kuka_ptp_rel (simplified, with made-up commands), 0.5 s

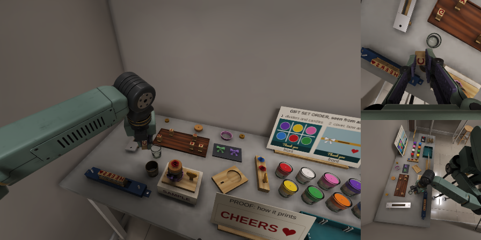R joints -110 108 70 128 78 86 -52, 541 269 146, 22 19 -96, 49 -87 -6, 18. Torso joints 618. Base. Camera 237 28 539, 74 26 -62, 33 -94 0

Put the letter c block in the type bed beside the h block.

PTP_REL {A1 -5.35, A2 0.55, A3 -0.12, A4 1.49, A5 -2.80, A6 -0.05, A7 -16.79}
GRIP(16.0)
